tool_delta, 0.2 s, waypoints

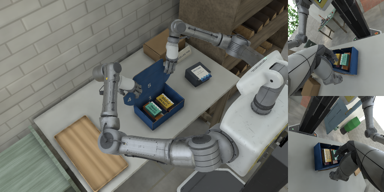R 94 1160 1050, -23 97 1, -4 0 -100, 53, tips 13 16 134, 25 86 135, 6 85 135, -11 87 131. L -127 1159 860, 3 97 23, -99 0 12, 53, tips 13 -16 134, 25 -86 135, 7 -86 135, -12 -87 131. Base. Camera 2173, -4 81 59, 100 4 0

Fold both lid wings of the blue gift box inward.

R502502511500497512500t500500500i500500500m500499500r500500500 L502498511500497488501t500500500i500500500m500500500r500500500 B500500500
